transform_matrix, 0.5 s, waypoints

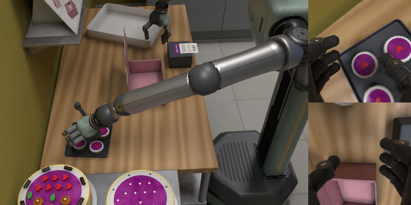R 513 -256 952, 18 0 -98, -98 0 -18, 59, tips 0 -39 145, 23 37 146, 0 37 147, -23 38 146. L 843 268 902, 62 -26 -74, -61 -75 -24, 59, tips 0 40 145, 23 -37 147, 0 -37 146, -23 -37 147. Base. Camera 569 1154 1992, -2 -69 -73, -100 5 -2
right matrix: 0.001 -0.983 0.181 0.513 -1.000 -0.002 -0.004 -0.256 0.004 -0.181 -0.983 0.952; gripper: 0.059; thumb: 0.000 -0.039 0.145; index: 0.023 0.037 0.146; middle: 0.000 0.037 0.147; ring: -0.023 0.038 0.146
left matrix: 0.492 -0.612 0.619 0.843 -0.604 -0.752 -0.264 0.268 0.627 -0.244 -0.740 0.902; gripper: 0.059; thumb: 0.000 0.040 0.145; index: 0.023 -0.037 0.147; middle: 0.000 -0.037 0.146; ring: -0.023 -0.037 0.147
base: 0.000 0.000 0.000

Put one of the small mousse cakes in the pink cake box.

right matrix: 0.001 -0.983 0.181 0.513 -1.000 -0.002 -0.003 -0.256 0.004 -0.181 -0.983 0.951; gripper: 0.060; index: 0.023 0.038 0.146; middle: 0.000 0.038 0.147
left matrix: 0.419 -0.702 0.576 0.843 -0.665 -0.669 -0.332 0.266 0.618 -0.244 -0.747 0.848; gripper: 0.060; index: 0.023 -0.038 0.147; middle: 0.000 -0.038 0.146; ring: -0.023 -0.038 0.147
